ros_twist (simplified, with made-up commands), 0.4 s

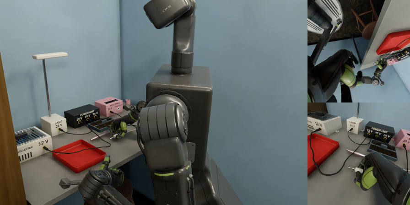R 361 -376 15, 21 42 -88, 90 -44 0, 3, tips 18 34 106, 18 58 109, 6 46 62, -10 43 55, -22 42 50. L 259 -32 98, 11 -97 19, 12 21 97, 14, tips 17 -27 106, 17 -67 107, 7 -44 74, -10 -41 66, -22 -39 59. Base. Camera -28 733 624, 16 -93 -33, -98 -18 2

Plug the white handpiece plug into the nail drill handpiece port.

right_twist: {linear: {x: -0.005, y: -0.002, z: 0.003}, angular: {x: 0.00, y: 0.00, z: 0.00}}
right_gripper: {position: 0.000}
right_thumb: {thumb_x: 0.000, thumb_y: 0.000, thumb_z: 0.000}
right_index: {index_x: 0.000, index_y: 0.000, index_z: 0.000}
right_middle: {middle_x: 0.000, middle_y: 0.000, middle_z: 0.003}
right_ring: {ring_x: 0.000, ring_y: 0.000, ring_z: 0.000}
right_little: {little_x: 0.000, little_y: 0.000, little_z: 0.000}
left_twist: {linear: {x: 0.000, y: 0.000, z: 0.000}, angular: {x: 0.00, y: 0.00, z: 0.00}}
left_gripper: {position: 0.014}
left_thumb: {thumb_x: 0.000, thumb_y: 0.000, thumb_z: 0.000}
left_index: {index_x: 0.000, index_y: 0.000, index_z: 0.000}
left_middle: {middle_x: 0.000, middle_y: 0.000, middle_z: 0.000}
left_ring: {ring_x: 0.000, ring_y: 0.000, ring_z: 0.000}
left_little: {little_x: 0.000, little_y: 0.000, little_z: 0.000}
cmd_vel: {linear: {x: 0.000, y: 0.000}, angular: {z: 0.000}}
